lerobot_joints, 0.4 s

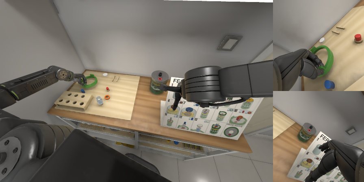R joints 135 23 -117 133 -101 68 -70, 402 -28 1106, 0 0 -100, 100 0 0, 81, tips 13 -10 103, 18 89 104, 3 90 105, -11 90 102, -24 88 86. L joints 108 103 -122 94 79 -39 10, 407 593 936, 0 0 -100, -97 -24 0, 3, tips 13 -30 104, 21 -45 105, 6 -46 105, -8 -35 48, -19 -35 43. Torso joints 756. Base. Head 24 49. Camera 124 34 1423, 59 26 -76, 41 -91 0
{"right_j1.pos": 135.0, "right_j2.pos": 22.6, "right_j3.pos": -116.5, "right_j4.pos": 132.5, "right_j5.pos": -100.7, "right_j6.pos": 67.8, "right_j7.pos": -69.7, "right_grip.pos": 100, "right_thumb_x.pos": 12.5, "right_thumb_y.pos": -10.4, "right_thumb_z.pos": 103.3, "right_index_x.pos": 17.7, "right_index_y.pos": 89.0, "right_index_z.pos": 104.3, "right_middle_x.pos": 3.3, "right_middle_y.pos": 89.6, "right_middle_z.pos": 105.3, "right_ring_x.pos": -10.5, "right_ring_y.pos": 89.9, "right_ring_z.pos": 102.2, "right_little_x.pos": -23.7, "right_little_y.pos": 87.9, "right_little_z.pos": 85.7, "left_j1.pos": 108.3, "left_j2.pos": 103.0, "left_j3.pos": -122.1, "left_j4.pos": 93.8, "left_j5.pos": 78.6, "left_j6.pos": -39.4, "left_j7.pos": 9.8, "left_grip.pos": 3, "left_thumb_x.pos": 12.6, "left_thumb_y.pos": -30.1, "left_thumb_z.pos": 104.3, "left_index_x.pos": 21.2, "left_index_y.pos": -45.1, "left_index_z.pos": 104.8, "left_middle_x.pos": 6.0, "left_middle_y.pos": -45.8, "left_middle_z.pos": 105.0, "left_ring_x.pos": -8.3, "left_ring_y.pos": -34.9, "left_ring_z.pos": 47.9, "left_little_x.pos": -18.5, "left_little_y.pos": -35.2, "left_little_z.pos": 42.8, "t1.pos": 756.3, "forward.pos": 0.0, "left.pos": 0.0, "turn_left.pos": 0.0, "pan.pos": 24.0, "tilt.pos": 49.3}

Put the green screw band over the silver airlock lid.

{"right_j1.pos": 135.0, "right_j2.pos": 22.6, "right_j3.pos": -116.6, "right_j4.pos": 132.5, "right_j5.pos": -100.7, "right_j6.pos": 67.8, "right_j7.pos": -69.7, "right_grip.pos": 100, "right_thumb_x.pos": 12.5, "right_thumb_y.pos": -10.3, "right_thumb_z.pos": 103.3, "right_index_x.pos": 17.8, "right_index_y.pos": 89.0, "right_index_z.pos": 104.3, "right_middle_x.pos": 3.3, "right_middle_y.pos": 89.6, "right_middle_z.pos": 105.3, "right_ring_x.pos": -10.6, "right_ring_y.pos": 89.9, "right_ring_z.pos": 102.2, "right_little_x.pos": -23.7, "right_little_y.pos": 87.8, "right_little_z.pos": 85.8, "left_j1.pos": 109.8, "left_j2.pos": 101.1, "left_j3.pos": -110.3, "left_j4.pos": 104.3, "left_j5.pos": 79.1, "left_j6.pos": -53.7, "left_j7.pos": 11.5, "left_grip.pos": 1, "left_thumb_x.pos": 18.6, "left_thumb_y.pos": -64.1, "left_thumb_z.pos": 85.3, "left_index_x.pos": 16.1, "left_index_y.pos": -29.2, "left_index_z.pos": 96.3, "left_middle_x.pos": 3.3, "left_middle_y.pos": -28.1, "left_middle_z.pos": 94.4, "left_ring_x.pos": -8.4, "left_ring_y.pos": -35.5, "left_ring_z.pos": 47.4, "left_little_x.pos": -18.0, "left_little_y.pos": -34.6, "left_little_z.pos": 43.2, "t1.pos": 756.4, "forward.pos": -0.1, "left.pos": 0.1, "turn_left.pos": 0.0, "pan.pos": 24.1, "tilt.pos": 49.3}
